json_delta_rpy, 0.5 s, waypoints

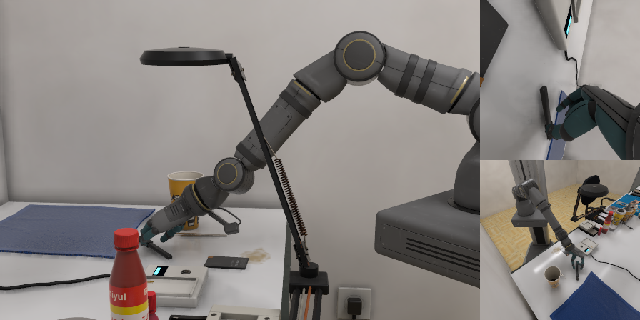R 532 415 773, 71 -6 -70, 8 100 0, 17, tips 12 19 104, 13 60 105, 5 37 62. Camera -458 1012 1179, 75 -62 -21, -64 -77 0

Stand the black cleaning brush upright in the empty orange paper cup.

{"arm": {"position": {"x": 0.0, "y": -0.5, "z": -13.7}, "rotation": {"roll": 0.0, "pitch": 0.0, "yaw": 0.1}, "grip": 0.19, "thumb": {"thumb_x": 0.3, "thumb_y": 2.4, "thumb_z": 0.0}, "index": {"index_x": -0.1, "index_y": -1.8, "index_z": 0.0}, "middle": {"middle_x": 0.0, "middle_y": 0.0, "middle_z": 0.1}}}
